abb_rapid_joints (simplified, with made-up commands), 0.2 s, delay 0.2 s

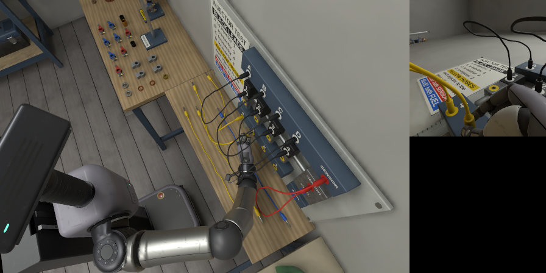R joints 101 25 30 86 -88 64 -6, 574 24 947, 57 69 -44, 0 54 84, 2, tips 13 30 104, 13 51 105, 6 38 54, -8 36 48. Torso joints 776. Base. Camera 342 -254 1819, 10 38 -92, 89 -44 -8
MoveAbsJ [101.0,24.8,29.8,85.5,-87.8,63.7,-5.6], v10, fine, tool0;
g_MoveTo 2.1;
Set_thumb [12.6,29.7,103.5];
Set_index [13.1,51.0,104.7];
Set_middle [5.9,37.6,53.6];
Set_ring [-8.3,36.0,47.9];
Set_torso [775.7];
Set_base [0.0,0.0,0.0];

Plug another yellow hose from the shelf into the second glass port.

MoveAbsJ [90.2,22.8,34.8,75.1,-87.4,75.9,0.5], v300, fine, tool0;
g_MoveTo 0.0;
Set_thumb [14.2,44.1,98.6];
Set_index [15.7,36.9,99.7];
Set_middle [5.9,37.6,52.6];
Set_ring [-8.3,36.3,46.7];
